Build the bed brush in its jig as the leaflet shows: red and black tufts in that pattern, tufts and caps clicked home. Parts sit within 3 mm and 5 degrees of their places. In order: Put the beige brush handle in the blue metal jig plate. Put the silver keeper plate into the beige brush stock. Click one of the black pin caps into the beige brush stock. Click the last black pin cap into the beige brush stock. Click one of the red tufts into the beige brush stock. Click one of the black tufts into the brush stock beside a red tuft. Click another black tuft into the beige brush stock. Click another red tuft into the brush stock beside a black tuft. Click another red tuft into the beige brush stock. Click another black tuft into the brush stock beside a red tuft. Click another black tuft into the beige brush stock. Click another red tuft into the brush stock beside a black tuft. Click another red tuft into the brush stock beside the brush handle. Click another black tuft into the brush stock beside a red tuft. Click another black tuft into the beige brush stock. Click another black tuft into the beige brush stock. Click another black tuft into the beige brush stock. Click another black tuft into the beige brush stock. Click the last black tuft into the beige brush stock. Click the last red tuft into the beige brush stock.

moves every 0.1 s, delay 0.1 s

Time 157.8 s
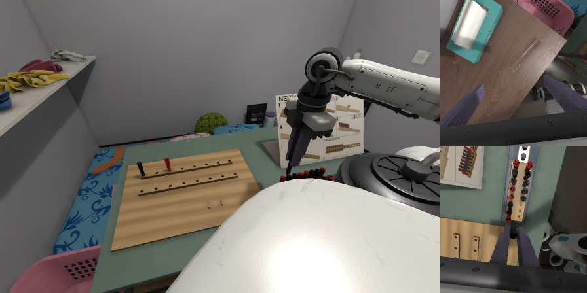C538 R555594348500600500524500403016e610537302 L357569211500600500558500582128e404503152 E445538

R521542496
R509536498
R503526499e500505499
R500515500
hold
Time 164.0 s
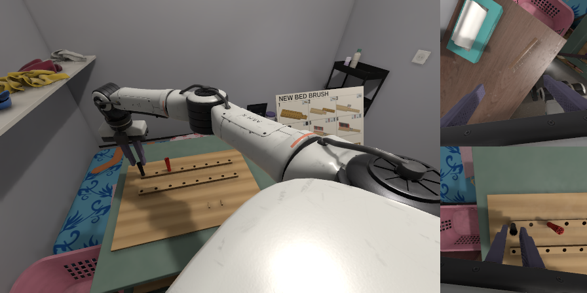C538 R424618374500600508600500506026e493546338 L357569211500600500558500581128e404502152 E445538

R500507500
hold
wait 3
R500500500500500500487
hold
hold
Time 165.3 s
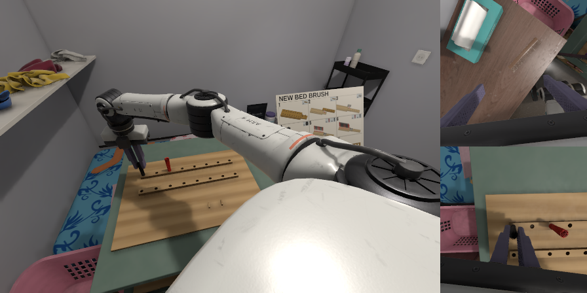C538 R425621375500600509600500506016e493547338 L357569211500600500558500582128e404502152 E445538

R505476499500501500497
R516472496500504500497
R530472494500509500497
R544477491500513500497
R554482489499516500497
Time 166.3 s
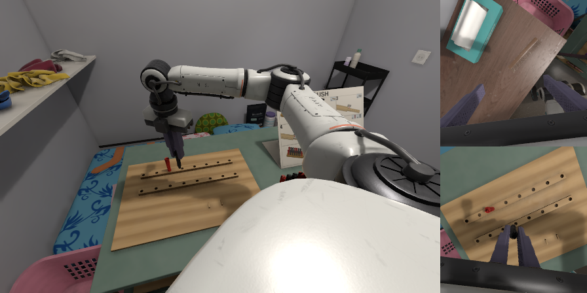C538 R468600365502600510593501463016e537539352 L357569211500600500558500582128e404502152 E445538

R567492486498520499500
R567492486499520499500
R567492486499520499497
R566491485499520499497
R566491486499520499497
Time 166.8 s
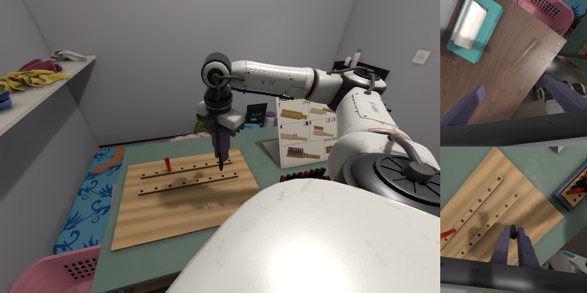C538 R501596358505600508575501434016e571539344 L357569211500600500558500582128e404503152 E445538

R567491486499520499497e553504460 Le500500500
R567492486499520499497e549507454
R566496485499520499497e547501448
R564502486499520499497e542486440 Le500500500
R557516488499517499497e533475440
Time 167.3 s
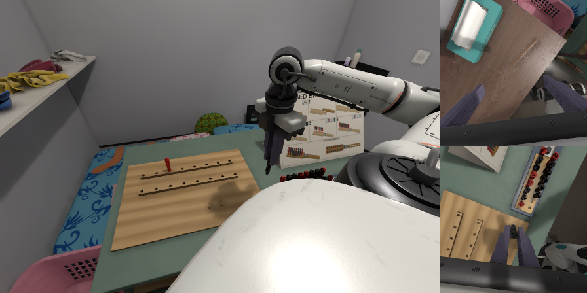C538 R540592349507600504542501409016e601540320 L357569211500600500558500581128e404503152 E445538

R547530491499514499497e522481450
R530539494500509499497e511494470
R514540497500504499500e505500488
R505531499e501502499
R501519500
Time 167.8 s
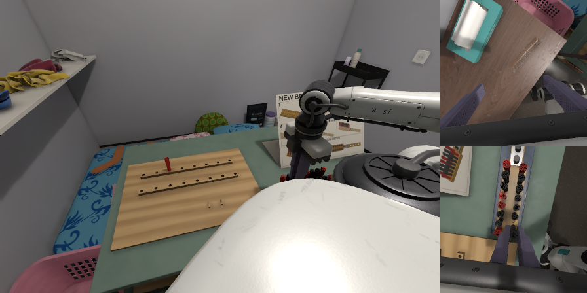C538 R558609345509600502524499403016e611533298 L357569211500600500558500581128e404502152 E445538

R500508500
hold
R500500500
hold
R501500500500501500490
R504500501
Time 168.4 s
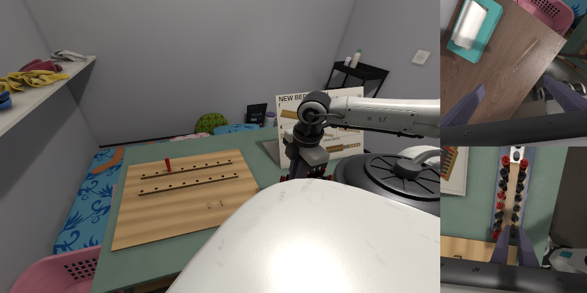C538 R558613345509600502524500403016e611534299 L357569211500600500558500581128e404503152 E445538

R506502502
R503504501
R501505501
R500506500
R500508500
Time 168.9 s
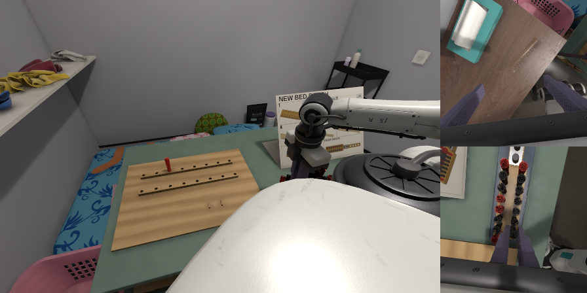C538 R560615346509600502523500403015e611534298 L357569211500600500558500582128e404503152 E445538

R500508500
R500509500
R500509500
R500509500
R500509500
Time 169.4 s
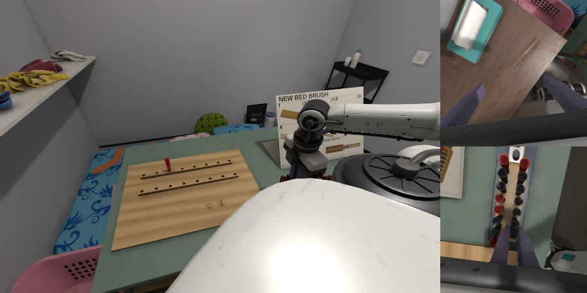C538 R560618346509600502524500403015e611533299 L357569211500600500558500582128e404503152 E445538

R500508500
R500504500
R500500500
hold
hold
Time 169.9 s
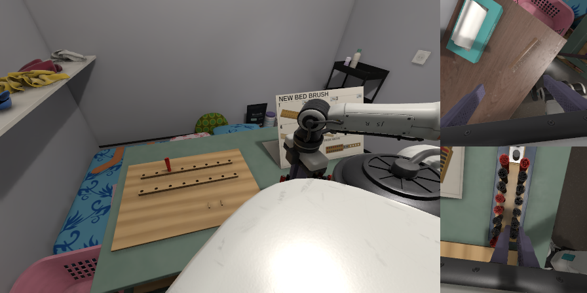C538 R560618346509600502523500403015e611533299 L357569211500600500558500582128e404503152 E445538

hold
R500500500500500500511
hold
hold
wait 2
R500494500e501503498
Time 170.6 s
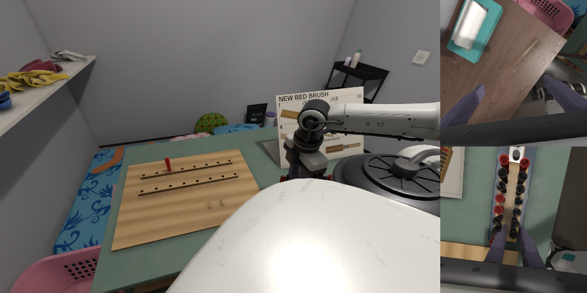C538 R560618346509600502524500403026e611533299 L357569211500600500558500582128e404503152 E445538

R500485500e503503494
R497480501
R492480501
R478483506499499501500
R461488512
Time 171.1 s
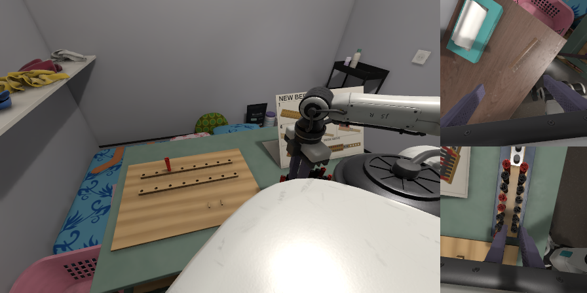C538 R558610346509600502523500403026e611533299 L357569211500600500558500582128e404502152 E445538

R448492516500500501500e474506553
R441495518e467511557
R439497519500500501500
R439499518500500502500
R439501518500500502500
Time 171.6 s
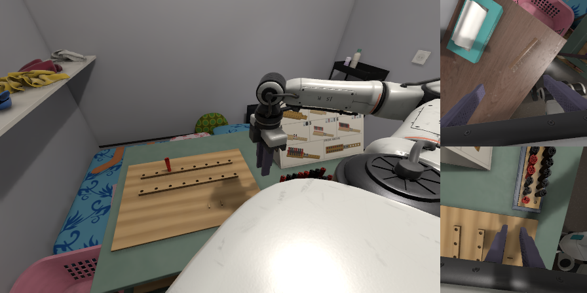C538 R530606355507600502524500403026e595537326 L357569211500600500558500581128e404503152 E445538

R438501518500500502500
R438501518500500502500
R439501519500500502500
R439502519501500502500
R438502519501500503500e444503516
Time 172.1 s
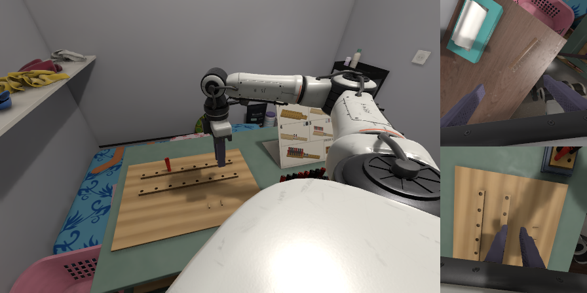C538 R496606365505600500524499403026e566541347 L357569211500600500558500582128e404503152 E445538

R438502519
R439503520501500502500
R442505519501499502500
R447507517501499502500
R458510514501500502500
